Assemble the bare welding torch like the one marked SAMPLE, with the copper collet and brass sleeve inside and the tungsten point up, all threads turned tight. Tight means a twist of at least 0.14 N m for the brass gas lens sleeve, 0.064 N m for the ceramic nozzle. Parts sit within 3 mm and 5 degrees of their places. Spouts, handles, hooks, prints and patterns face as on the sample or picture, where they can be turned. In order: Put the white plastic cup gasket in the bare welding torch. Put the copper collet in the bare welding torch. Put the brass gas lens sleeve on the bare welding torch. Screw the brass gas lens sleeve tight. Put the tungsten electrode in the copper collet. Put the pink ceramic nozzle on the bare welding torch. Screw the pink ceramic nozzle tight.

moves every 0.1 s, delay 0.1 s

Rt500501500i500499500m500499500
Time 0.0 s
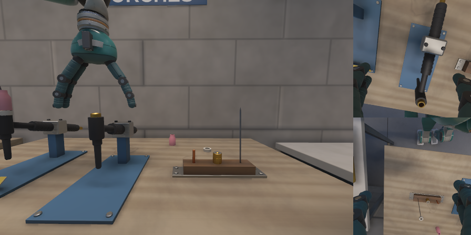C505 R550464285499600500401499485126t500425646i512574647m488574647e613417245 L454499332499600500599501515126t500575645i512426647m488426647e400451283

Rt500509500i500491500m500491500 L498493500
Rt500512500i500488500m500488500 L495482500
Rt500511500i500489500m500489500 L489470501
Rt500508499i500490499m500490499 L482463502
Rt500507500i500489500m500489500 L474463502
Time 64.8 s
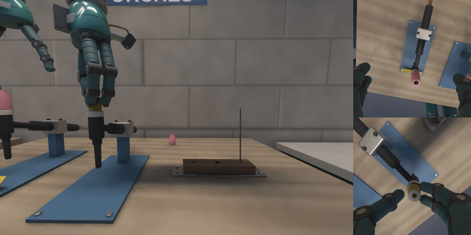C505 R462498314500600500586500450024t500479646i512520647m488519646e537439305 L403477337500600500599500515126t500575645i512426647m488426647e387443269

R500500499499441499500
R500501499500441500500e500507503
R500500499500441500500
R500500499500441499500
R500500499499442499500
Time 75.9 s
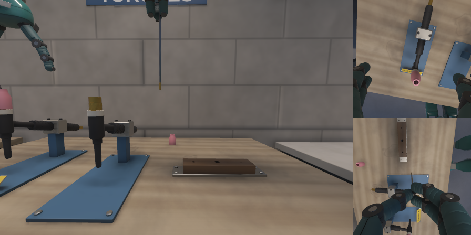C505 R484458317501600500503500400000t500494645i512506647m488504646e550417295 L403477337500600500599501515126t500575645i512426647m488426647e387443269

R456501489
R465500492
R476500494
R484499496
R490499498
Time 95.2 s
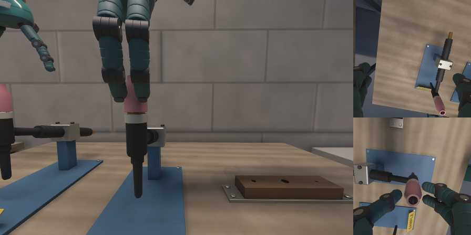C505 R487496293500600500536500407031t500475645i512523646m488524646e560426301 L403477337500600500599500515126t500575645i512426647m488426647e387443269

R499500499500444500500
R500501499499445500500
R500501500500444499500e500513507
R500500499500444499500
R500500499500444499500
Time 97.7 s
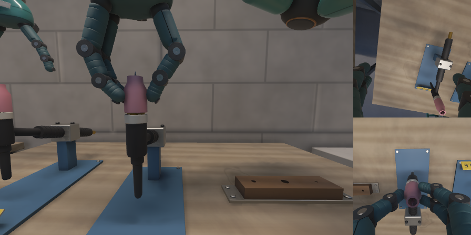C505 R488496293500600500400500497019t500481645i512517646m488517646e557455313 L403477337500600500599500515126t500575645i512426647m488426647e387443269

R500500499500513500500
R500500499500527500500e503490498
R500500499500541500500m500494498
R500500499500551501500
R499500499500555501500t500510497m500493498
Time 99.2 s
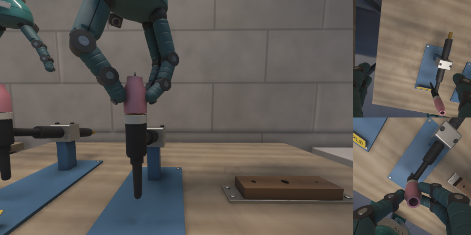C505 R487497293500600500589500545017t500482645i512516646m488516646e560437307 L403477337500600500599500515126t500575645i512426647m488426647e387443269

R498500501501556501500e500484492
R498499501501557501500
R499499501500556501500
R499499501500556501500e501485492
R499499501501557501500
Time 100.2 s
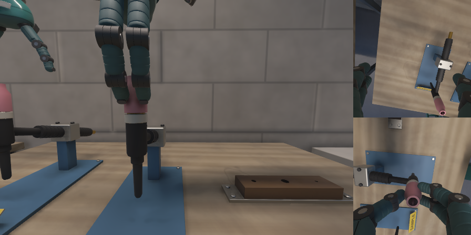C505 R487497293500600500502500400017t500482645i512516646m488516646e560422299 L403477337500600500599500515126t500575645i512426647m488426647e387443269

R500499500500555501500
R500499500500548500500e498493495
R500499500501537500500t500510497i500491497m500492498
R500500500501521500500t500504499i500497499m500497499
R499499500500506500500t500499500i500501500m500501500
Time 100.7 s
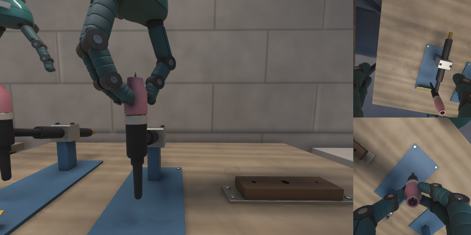C505 R487497293500600500425500434018t500481645i512516646m488516646e559416294 L403477337500600500599500515126t500575645i512426647m488426647e387443269

R499499500500497500500t500498500i500502500m500502500
R500500500500493500500t500498499i500504500m500504500
R500500500500483500500t500497499i500504500m500505500
R500500500499471499500t500496500i500505500m500505500
R500501500499459499500i500504500m500504500
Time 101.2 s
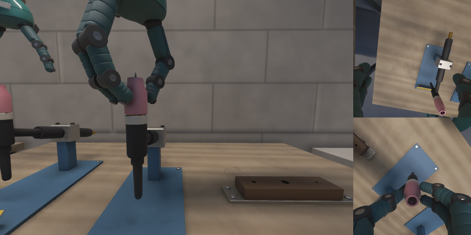C505 R487497293500600500444500417027t500477645i512521647m488521646e559418296 L403477337500600500599500515126t500575645i512426647m488426647e387443269

R499501501500450500500
R499500500500445500500
R499500500500444499500
R499500500499444499500
R499500500499444499500e500515509
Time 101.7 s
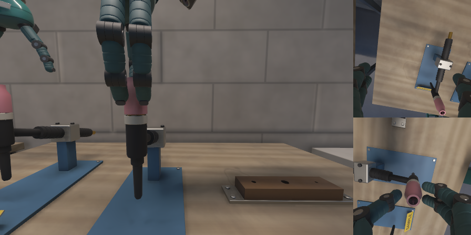C505 R487497293500600500540500408031t500475645i512524647m488523646e560428303 L403477337500600500599500515126t500575645i512426647m488426647e387443269

R499500500500444500500
R499500499500444500500
R500500499499444499500e499513507
R500501499499444499500
R500501499500444500500
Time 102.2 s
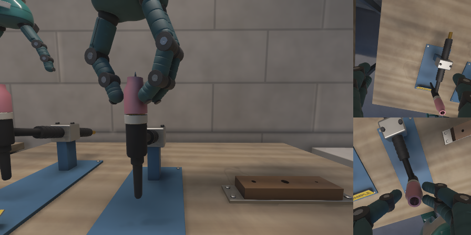C505 R486497293500600500599500490031t500475645i512524647m488523646e560435307 L403477337500600500599500515126t500575645i512426647m488426647e387443269

R500501499500444499500
R500500499500445499500e497512505
R500500499499444499500
R501500499499444499500
R501500499499444500500e500511504
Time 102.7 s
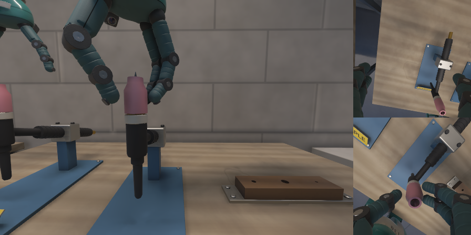C505 R487497292500600500557500582031t500475645i512524647m488523646e559443310 L403477337500600500599500515126t500575645i512426647m488426647e387443269

R501500500499444500500
R501500500500444499500
R501500500500444499500
R501500500499445500500
R501501500499445499500e500510503
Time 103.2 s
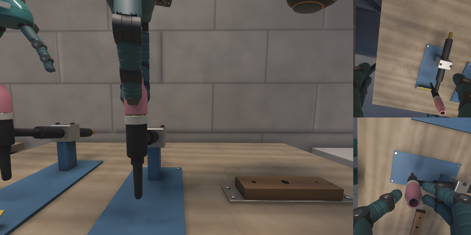C505 R487497292500600500457500590031t500475645i512524647m488523646e558451312 L403477337500600500599500515126t500575645i512426647m488426647e387443269

R501500501500444499500e500503501
R500499501500444499500e501499500
R500500501499445499500t500503500i500497500m500498500e499501500
R500500500499452499500t500510500i500495500m500490500
R500501500499462500500
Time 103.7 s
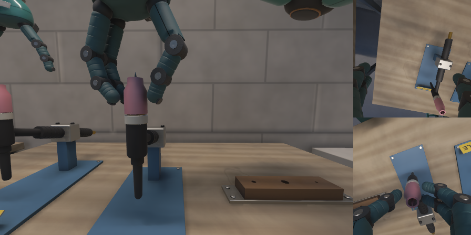C505 R487497292500600500401500512026t500478645i512522647m488521646e558453313 L403477337500600500599500515126t500575645i512426647m488426647e387443268

R500501501500478500500t500505500i500495500m500496500
Rt500499500i500495500m500501500
R499500500500499500500i500495500
Rt500507498i500498499m500495499
R500500500500502500500t500512496i500496498m500492498
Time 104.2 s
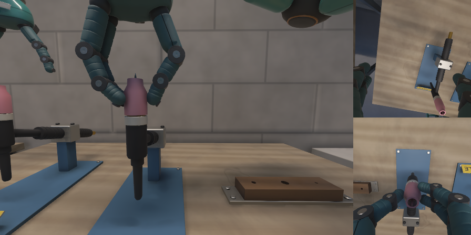C505 R487497293500600500400500492022t500479646i512517647m488519647e557454313 L403477337500600500599500515126t500575645i512426647m488426647e387444269

R500500500500513500500t500511496i500498498m500493498
R500500500500527500500t500511496i500496498
R499500499501541501500t500512496i500494498m500492497e503490498
R499500499501552501500m500491497
R499499499500556501500t500514495i500493498m500490497
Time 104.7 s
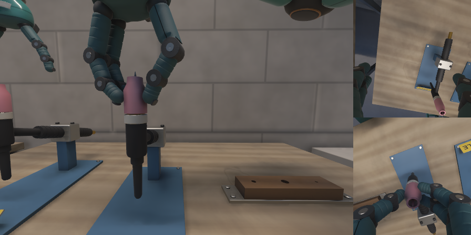C505 R488497293500600500408500540018t500481646i512517646m488517646e558451313 L403477337500600500599501515126t500575645i512426647m488426647e387443269

R499500499500556501500t500515494i500492497m500489496e502484495
R498500500501557501500t500516494i500490497m500488496
R498499500501557500500
R498500500500556501500i500491497
R498500500500556501500e503486495
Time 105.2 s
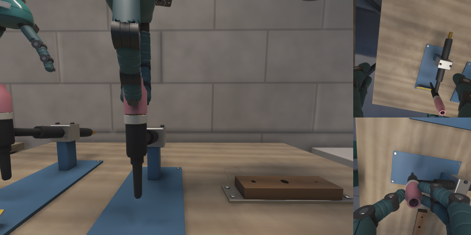C505 R487497292500600500501500600017t500482645i512516646m488518647e559444310 L403477337500600500599500515126t500575645i512426647m488426647e387443269

R499500500501557501500
R498500500501557500500m500487495
R498499501500557501500e501486494
R499499501500557501500
R499500501501557501500
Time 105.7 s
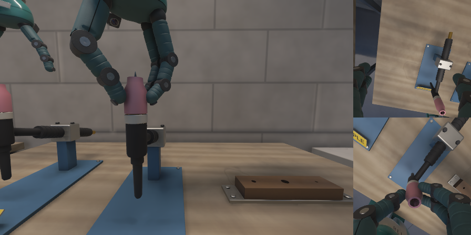C505 R487497292500600500589500546017t500483645i512517646m488518647e560436307 L403477337500600500599500515126t500575645i512426647m488426647e387443269

R499500501501556500500e500484492
R500500501500557500500
R500499501501557501500
R500499500501556501500e500483490
R500500500501557501500
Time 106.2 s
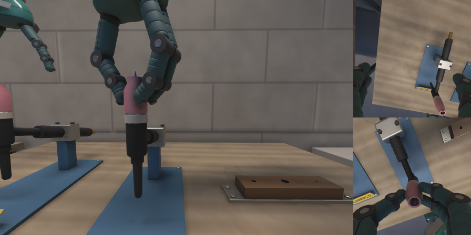C505 R487497293500600500584500445017t500483645i512517646m488518647e560427302 L403477337500600500599501515126t500575645i512426647m488426647e387443269

R500500500500557501500
R500499500500557501500t500514494i500489496m500486495e498484489
R500499499500557500500
R500499499501557500500
R500499499501557501500e496483486
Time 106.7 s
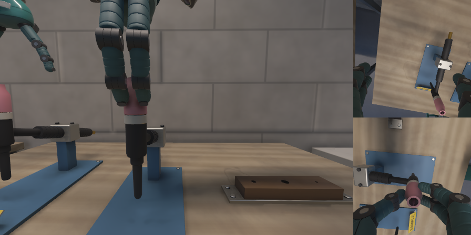C505 R487497293500600500491500400017t500483645i512517646m488517646e559419296 L403477337500600500599500515126t500575645i512426647m488426647e387443269

R500499499501556501500
R499499499500548501500e498494495
R499499499500538500500t500512495i500492497m500490496e501506505
R499499500500521500500t500505498i500497499m500497499
Rt500499500i500501500m500501500
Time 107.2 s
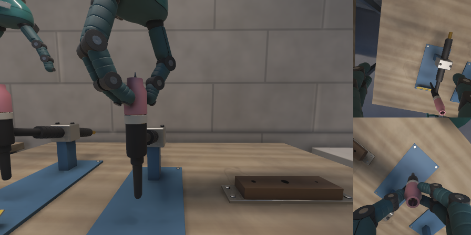C505 R488497293500600500425500434018t500482646i512516646m488516646e559416294 L403477337500600500599501515126t500575645i512426647m488426647e387443269

R499499500500497500500t500499500i500503500m500502500
R499500500500492500500t500498500i500504500m500503500
R499500500500483500500t500497500i500505500m500505500
R500500500500472500500t500495499i500505500m500505500
R500500500500460499500m500504500
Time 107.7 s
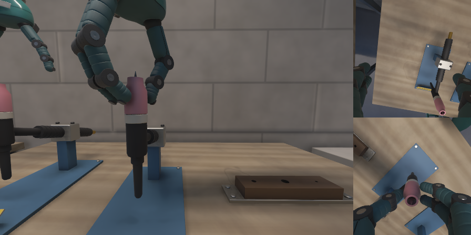C505 R487497293500600500443500418028t500477646i512522646m488521646e559419296 L403477337500600500599500515126t500575645i512426647m488426647e387443269

R500501501499451499500
R499501500499448499500t500499500
R499500500500447500500
R499500500500446500500t500501500
R500500500499446499500
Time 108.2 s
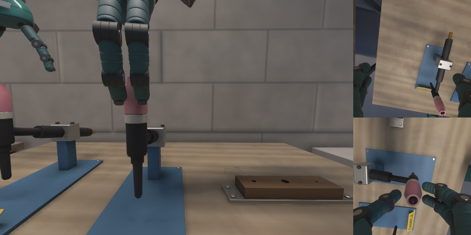C505 R487497293500600500535500406032t500474645i512524646m488524646e560428303 L403477337500600500599500515126t500575645i512426647m488426647e387443269

R499500500499446499500e499512507
R499500499500446500500
R499500499500446500500
R500501499499446499500
R500501499500446499500e498512506
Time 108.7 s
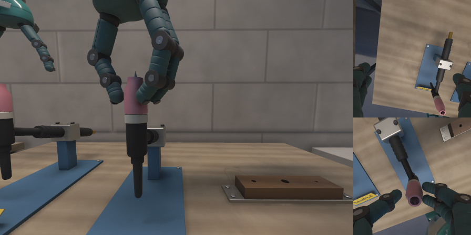C505 R486497293500600500598500481031t500475645i512524646m488524646e560436307 L403477337500600500599500515126t500575645i512426647m488426647e387443269

R500500499500447500500t500503500i500498500m500497500
R500500499500454500500t500504500i500496500m500495500
R501501499499464499500t500504500
R500500500500479499500t500504500i500496500m500495500
R500500500500493500500t500504500i500496500m500495500
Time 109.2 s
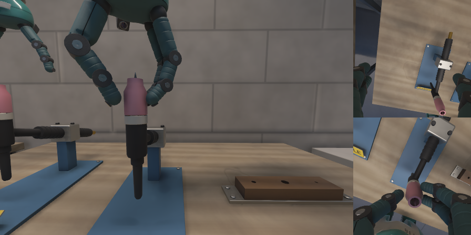C505 R487497292500600500586500551024t500479645i512521646m488520646e559441309 L403477337500600500599500515126t500575645i512426647m488426647e387443269

Rt500504500i500496500m500501500
R499500500t500504500i500501500m500501500
R499500500500502500500t500502499i500498499m500496499
R499500500500513500500t500507497i500493498m500491497
R500500501500528500500t500508496i500490497m500488496e501491496
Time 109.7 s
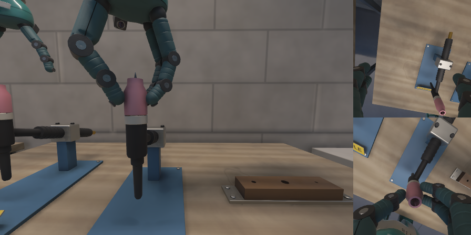C505 R487497292500600500589500546020t500483645i512520646m488519647e559441309 L403477337500600500599500515126t500575645i512426647m488426647e387443269

R500500501501543501500t500508497m500489497
R500499500501554501500t500509497
R499499500500558501500t500510496i500492497m500490497e500485493
R499500501500559501500t500512495i500490497m500489496
R500500500501558501500t500513495m500488496
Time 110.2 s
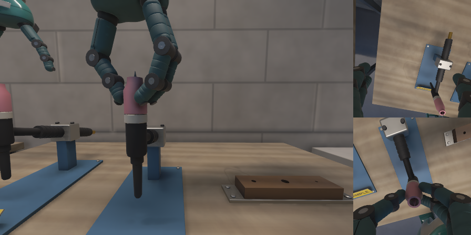C505 R487497293500600500588500453018t500483645i512518646m488517647e560433306 L403477337500600500599500515126t500575645i512426647m488426647e387443269

R500499500501559500500e500483491
R500499500500558500500
R500500499500558501500
R500499499501554501500e500484490
R499499499501547501500
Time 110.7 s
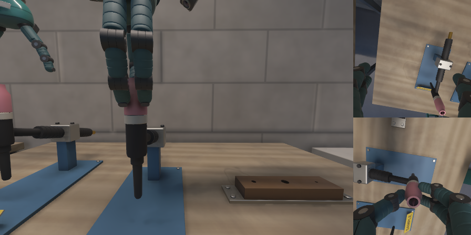C505 R487497293500600500500500400017t500482645i512517646m488517646e560425301 L403477337500600500599501515126t500575645i512426647m488426647e387443269

R499500499500538501500t500512495i500492497m500491496
R500500499500529501500t500513495i500492497m500490497
R499499499500521500500t500514494i500492497m500490496
R499499499500515500500e498493495
R499499499500508500500
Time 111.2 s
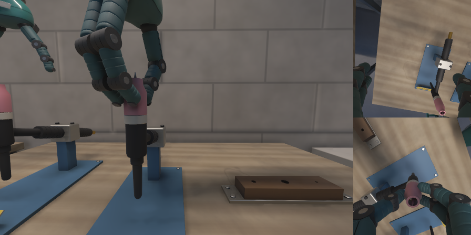C505 R487497293500600500451500413017t500482645i512516646m488516646e560421298 L403477337500600500599500515126t500575645i512426647m488426647e387443269

hold
hold
Rt500508497i500495498m500495498
Rt500501500i500499500m500499500
Rt500499500i500501500m500502500
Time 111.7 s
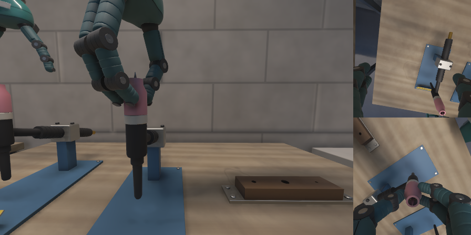C505 R487497293500600500450500414018t500481645i512517646m488516646e560420298 L403477337500600500599500515126t500575645i512426647m488426647e387443269

R500498500t500498500i500503500m500503500
R500489500t500497499i500504500m500504500
R501478499t500494499i500508500m500508500
R502470498t500489500i500511501m500512501
R504467496t500491500e508497497
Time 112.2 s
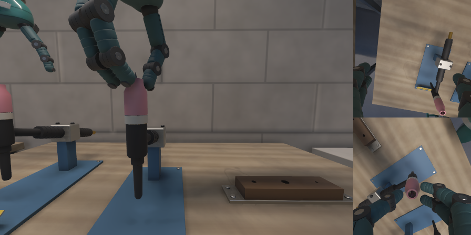C505 R488489293500600500450500414033t500474645i512524646m488524646e561418295 L403477337500600500599500515126t500575645i512426647m488426647e387443269

R510467490i500506500e513500499
R516469485t500498500m500503500e516501499
R515475485e514498497
R511484489
R506492494
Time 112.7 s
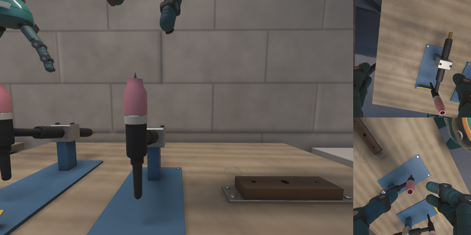C505 R494474286500600500450500414045t500469645i512530646m488530647e568417294 L403477337500600500599500515126t500575645i512426647m488426647e387443269

hold
hold
hold
hold
hold
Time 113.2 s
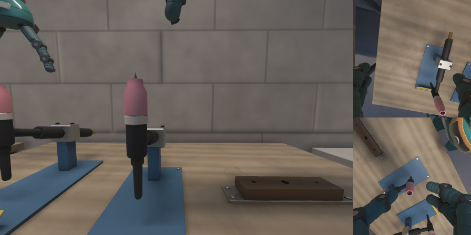C505 R494474286500600500450500414045t500468645i512530646m488530647e569417294 L403477337500600500599500515126t500575645i512426647m488426647e387443269

hold
hold
hold
hold
hold
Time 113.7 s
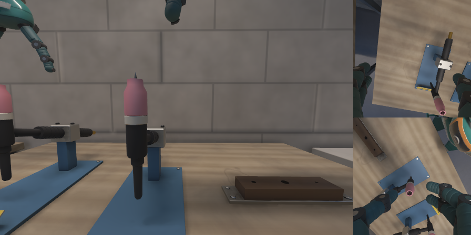C505 R494474286500600500450500414045t500468645i512530646m488530647e569417294 L403477337500600500599500515126t500575645i512426647m488426647e387443269

done
